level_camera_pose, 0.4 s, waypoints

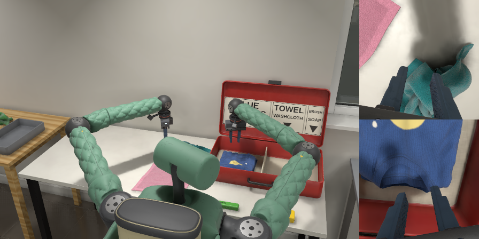R 286 1009 1755, 0 100 0, -100 0 -1, 32. L -107 996 1801, 0 100 0, -8 0 100, 32. Base. Camera 1146, -1 44 90, 100 3 0
R571752689500600500400500499032 L473749700500600500492500600032 B500500500

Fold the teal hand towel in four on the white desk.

R559751695500600500410500456032 L476752699500600500459500591032
